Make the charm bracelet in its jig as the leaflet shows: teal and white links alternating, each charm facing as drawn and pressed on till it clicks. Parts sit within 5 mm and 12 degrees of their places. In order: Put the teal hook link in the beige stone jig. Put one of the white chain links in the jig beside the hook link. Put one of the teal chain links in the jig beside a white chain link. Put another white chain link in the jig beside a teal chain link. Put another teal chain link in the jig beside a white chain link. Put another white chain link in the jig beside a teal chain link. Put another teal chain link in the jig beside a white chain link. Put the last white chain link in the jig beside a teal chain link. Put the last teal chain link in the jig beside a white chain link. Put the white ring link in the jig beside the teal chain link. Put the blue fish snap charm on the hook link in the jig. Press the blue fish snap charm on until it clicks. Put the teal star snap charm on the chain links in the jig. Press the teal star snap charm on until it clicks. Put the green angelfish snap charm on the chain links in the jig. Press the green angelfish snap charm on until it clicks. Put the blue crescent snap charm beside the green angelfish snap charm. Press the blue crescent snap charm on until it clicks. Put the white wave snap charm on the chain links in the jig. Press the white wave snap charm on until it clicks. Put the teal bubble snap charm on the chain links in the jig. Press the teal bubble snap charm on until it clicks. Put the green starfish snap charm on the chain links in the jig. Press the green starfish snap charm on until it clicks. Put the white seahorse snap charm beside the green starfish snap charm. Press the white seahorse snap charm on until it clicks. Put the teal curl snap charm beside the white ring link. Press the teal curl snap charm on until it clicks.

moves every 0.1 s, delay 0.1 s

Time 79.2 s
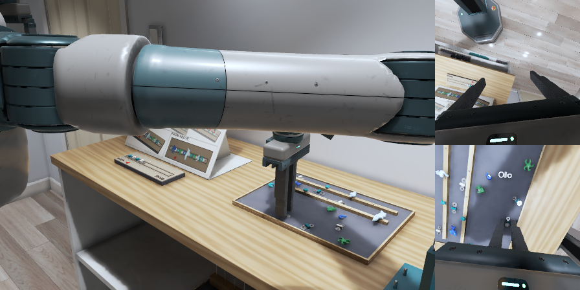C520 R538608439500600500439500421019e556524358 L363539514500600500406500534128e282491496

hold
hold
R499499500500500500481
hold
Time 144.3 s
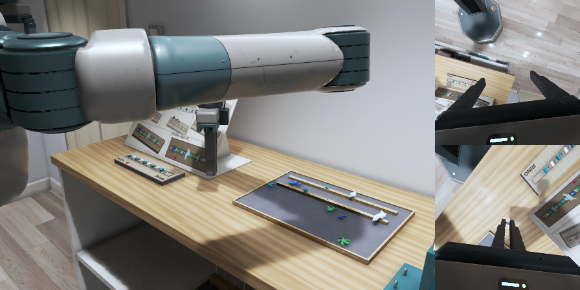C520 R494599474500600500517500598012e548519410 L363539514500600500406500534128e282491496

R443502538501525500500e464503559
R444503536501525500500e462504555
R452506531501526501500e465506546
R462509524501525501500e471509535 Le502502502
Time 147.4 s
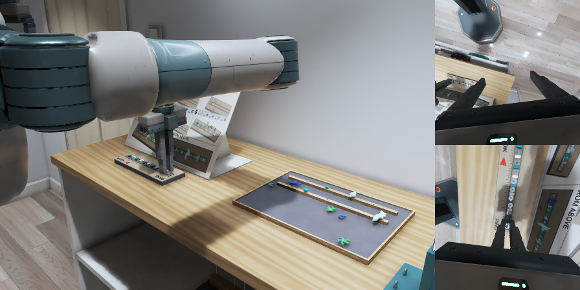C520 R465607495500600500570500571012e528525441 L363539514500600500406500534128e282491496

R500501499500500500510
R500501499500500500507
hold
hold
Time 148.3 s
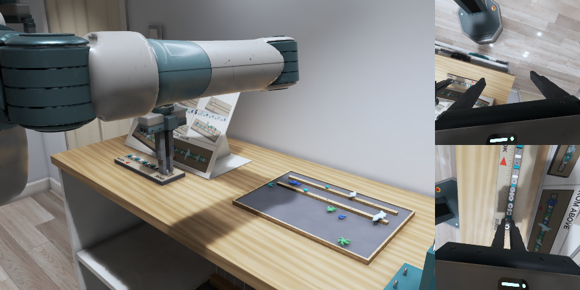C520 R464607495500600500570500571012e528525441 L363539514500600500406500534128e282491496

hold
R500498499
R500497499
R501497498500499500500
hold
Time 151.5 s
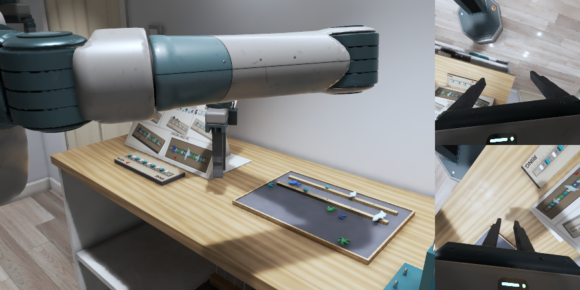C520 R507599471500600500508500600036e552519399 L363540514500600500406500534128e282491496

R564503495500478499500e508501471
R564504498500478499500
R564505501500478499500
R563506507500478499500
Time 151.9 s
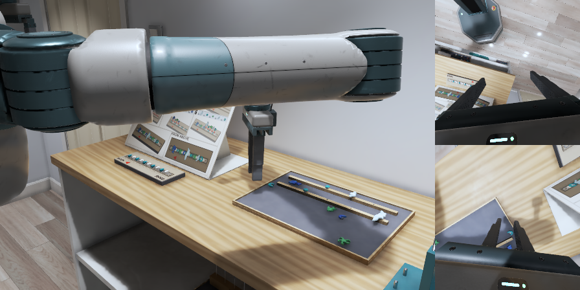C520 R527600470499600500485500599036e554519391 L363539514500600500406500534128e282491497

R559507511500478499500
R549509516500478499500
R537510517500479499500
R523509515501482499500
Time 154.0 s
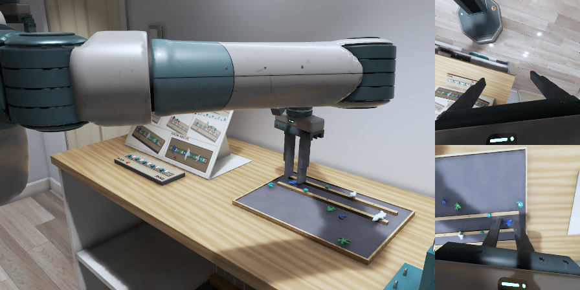C520 R551606478500600500446500584036e554522394 L363539514500600500406500534128e282491497

R499505499
R499505499
R499505499
R500504499
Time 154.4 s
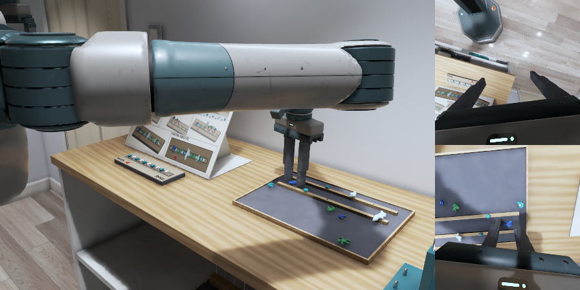C520 R551608478500600500446500584036e554523394 L363539514500600500406500534128e282491497

hold
hold
hold
R499499499500500500464
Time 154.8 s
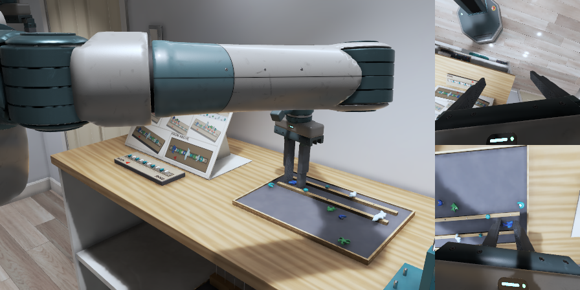C520 R551609478500600500446500584036e554524394 L363539514500600500406500534128e282491497

hold
hold
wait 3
R499491499
R497483498500501500500e500491501 Le502500501
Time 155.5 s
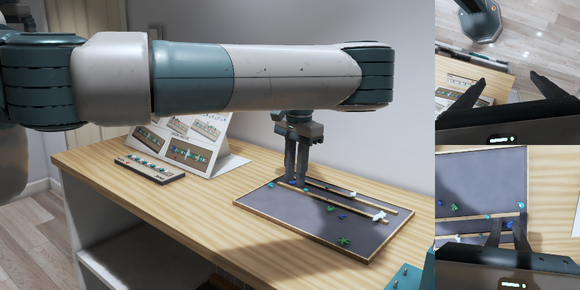C520 R551609478500600500446500584028e554524394 L363539514500600500406500534128e282491497

R487478490500505500500
R473479480500509500500
R455482477500515500500
R442486479500518500500
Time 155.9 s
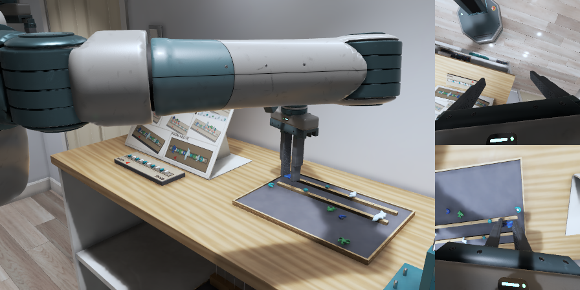C520 R546603474500600500452500588028e554520391 L363539514500600500406500534128e282491496

R434489488499521501500
R431492495499521501500e496497520
R429494502499522501500e492497530
R429495507500522501500e489497539
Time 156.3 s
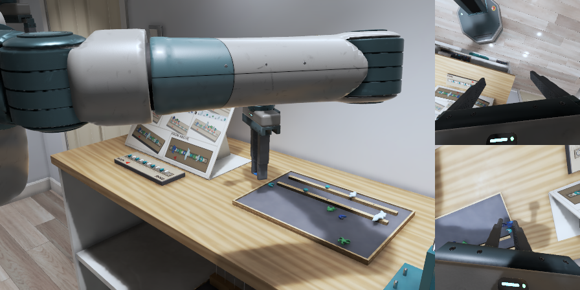C520 R524599470500600500475500597028e554519390 L363539514500600500406500534128e282491496

R429496510500522501500e486500545
R430496513500522501500e482499550
R431497515500522501500
R432498518500522500500
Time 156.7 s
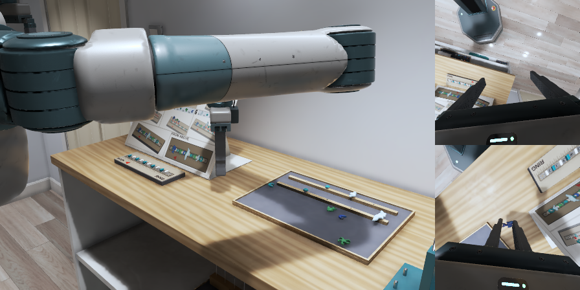C520 R500598474500600500501500600028e550518405 L363539514500600500406500534128e282491496

R433498520500522500500
R433499522501522500500
R434499523501522501500e463502556
R434498525501521501500e460500554
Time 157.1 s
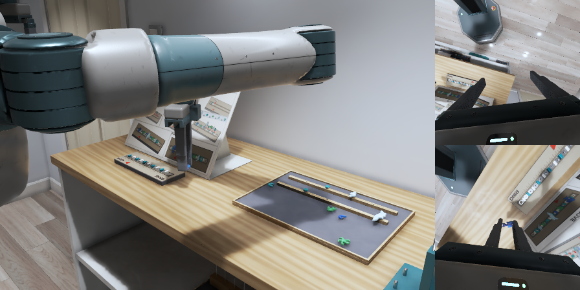C520 R476598482501600499528500596028e541519424 L363539514500600500406500534128e282491496

R436498527501521501500e455501554
R437499529500522500500e452503552
R438499532500522500500e449504549
R439500535501522500500e448504544
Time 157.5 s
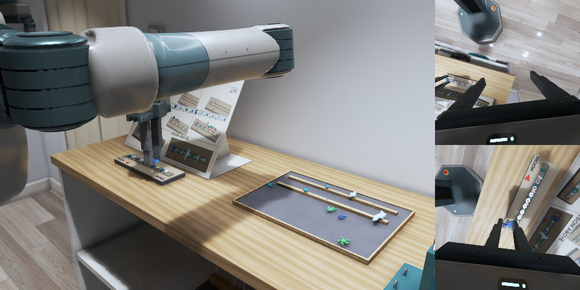C520 R454598492500600499551501586028e526519443 L363540514500600500406500534128e282491496

R442501538501522501500e446505541
R447502542501521501500
R457504548501521500500
R470507553501521500500
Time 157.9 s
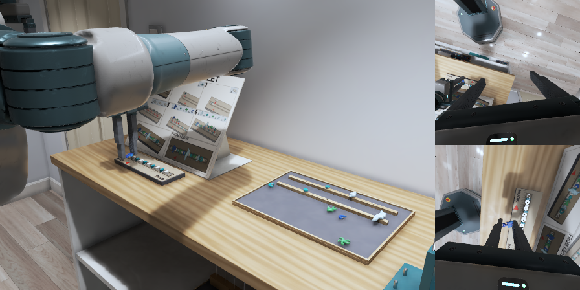C520 R434598506500600499572501569028e507520459 L363540514500600500406500534128e282491496

R489509549502522500500
R505510540502521500500
R513508526502518500500
R513506515501513500500
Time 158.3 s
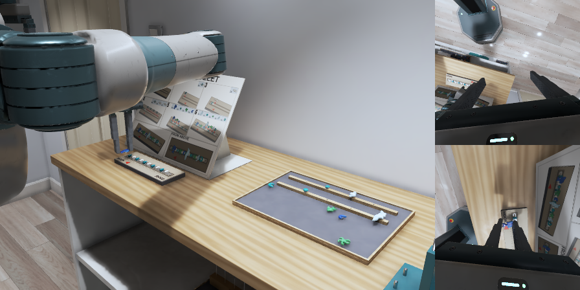C520 R430602522500600499587500549028e493523466 L362540515500600500406500534128e282491496

R508503506501507500500
hold
R502499500
hold
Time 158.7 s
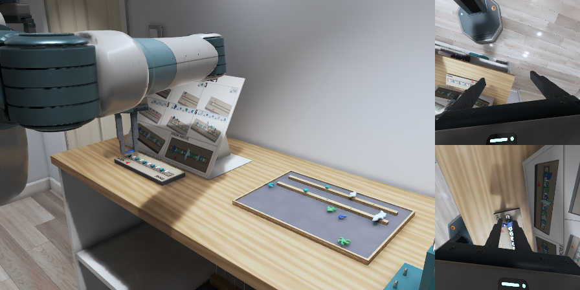C520 R432603525500600500591500541028e493524466 L363540514500600500406500534128e282491496

hold
hold
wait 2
R502499498
hold
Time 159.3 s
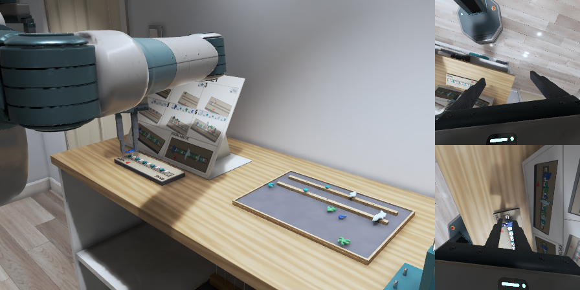C520 R433603525500600500591500541028e493524466 L363540514500600500406500534128e282491496

hold
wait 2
R500500498
R500502498500501500500
R501504498
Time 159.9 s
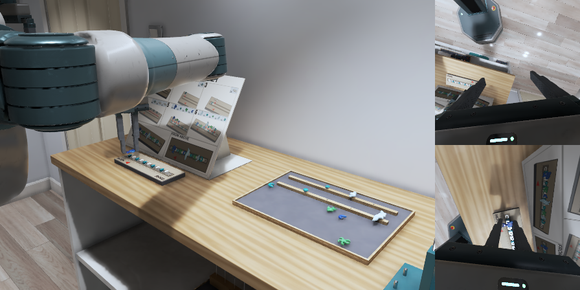C520 R433603525500600500591500541028e493524466 L363540514500600500406500534128e282491496

R501505499
R501505499
R500504499
hold
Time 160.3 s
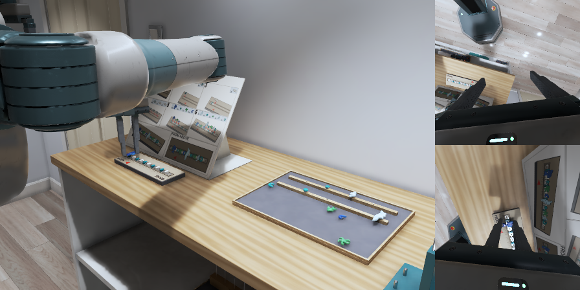C520 R433605525500600500591500540028e493525466 L363540514500600500406500534128e282491496

hold
hold
R501499498500500500510
R501499498500500500508
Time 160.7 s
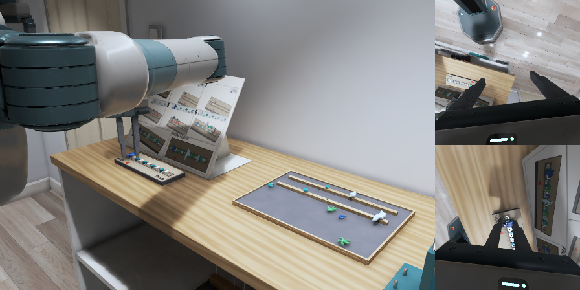C520 R433606525500600500591500540028e493526466 L363540514500600500406500534128e282491496

hold
hold
R500498499
R500495499
R500492499
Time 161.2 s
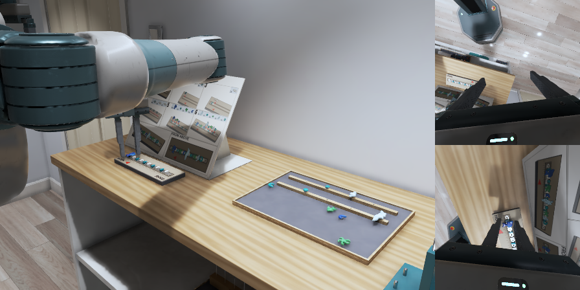C520 R433606525500600500591500540036e493526466 L363540514500600500406500534128e282491496

hold
hold
R501498499
hold
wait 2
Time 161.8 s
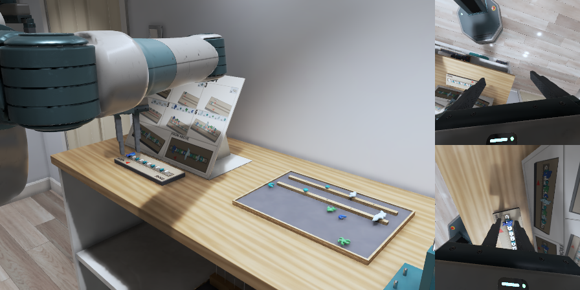C520 R433604525500600500591500540036e493525466 L363540514500600500406500534128e282491496

R500499498500500500464
hold
hold
hold
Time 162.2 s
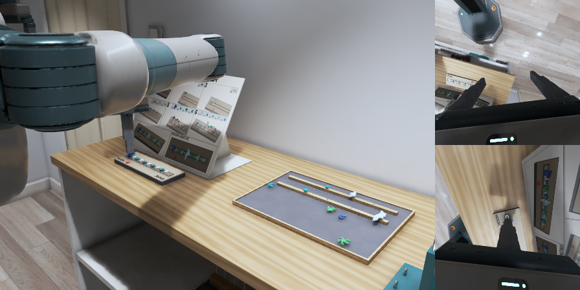C520 R433604525500600500591500540000e493525466 L363540514500600500406500534128e282491496

R501502499
R501505499
R501509499
R501512499
R501514499
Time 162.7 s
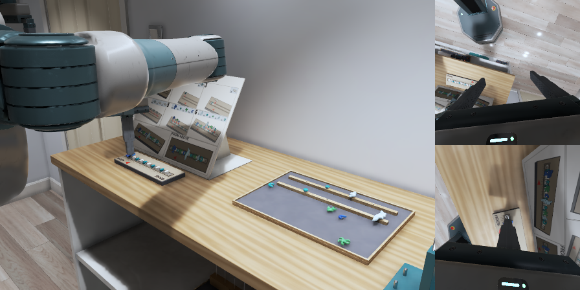C520 R433605525500600500591500540000e493525466 L363539514500600500406500534128e282491496

hold
hold
R501513499500500501500
hold
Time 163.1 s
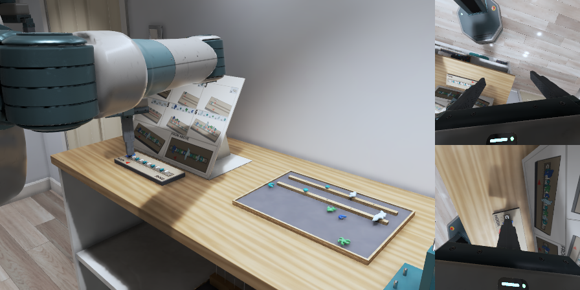C520 R433605525501600500591499540000e493526466 L363539514500600500406500534128e282491497

hold
R501508499
R501503499
R501498499
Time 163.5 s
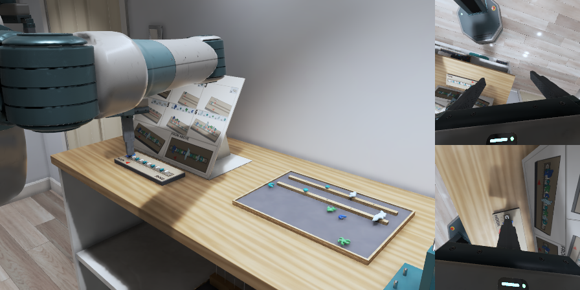C520 R433605525500600500592500540000e493526466 L363540514500600500406500534128e282491497

R500495498
R500494498
hold
hold
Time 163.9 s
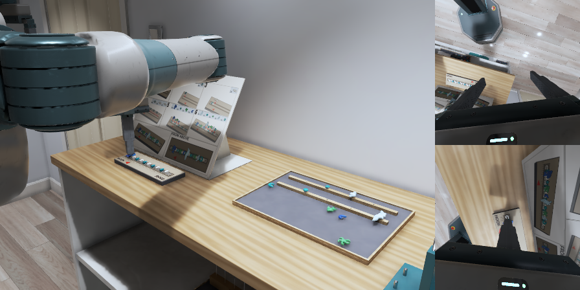C520 R433604525500600500591500540000e493525466 L363540515500600500406500534128e282491496

hold
hold
hold
R495496493500499500520
R491492485500497500500
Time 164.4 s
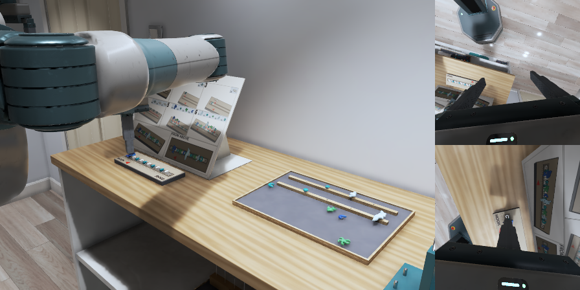C520 R433604525500600500591500540000e494525466 L363540514500600500406500534128e282491496

R490488471500496500500
R496487460500495500500
R511488452500494500500
R528491449500494500500
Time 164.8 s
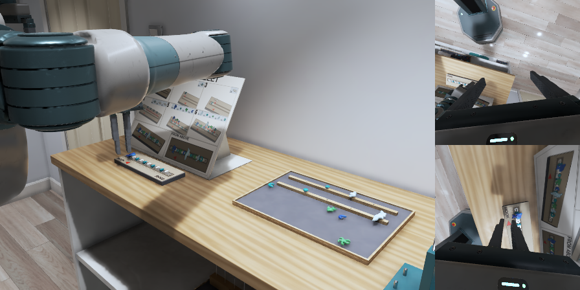C520 R430600515500600500589500545020e497523464 L362540514500600500406500534128e282491496

R542494451500494500500
R550496455499494500500
R554497459499494500500e551495462
R557498462499494500500e550495458
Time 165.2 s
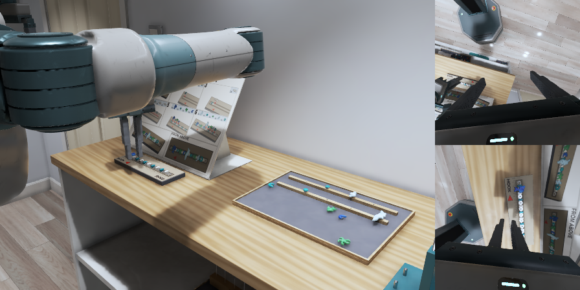C520 R444598499500600501586499551020e513521455 L363539514500600500406500534128e282491496

R558499465499493500500
R559499466499493500500
R560500468499494500500
R561500470499494500500
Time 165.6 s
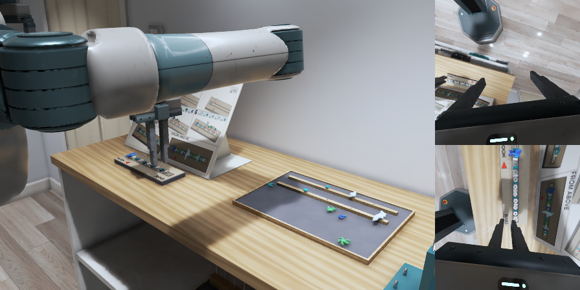C520 R464598487500600501581500558020e530519439 L363539514500600500406500534128e282491496

R562500472499494500500
R562500473499494500500e533498447
R562500474500494500500e528497446
R561500475500494499500
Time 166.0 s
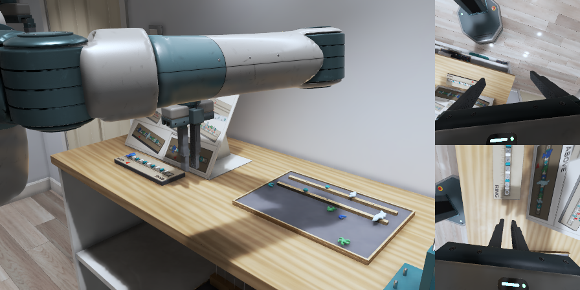C520 R485598478499600500577500564020e543519420 L363539514500600500406500534128e282491496

R562500476500494499500
R563500478500494499500
R563500479500494500500
R563501480500494500500
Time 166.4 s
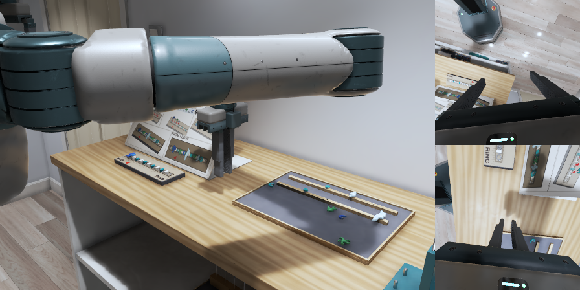C520 R507598470500600500572500569020e552519400 L363539514500600500406500534128e282491496

R564501482500494499500e509499460 Le502500501
R564501484500494499500e506498466
R565501487500494499500
R565502488500494499500
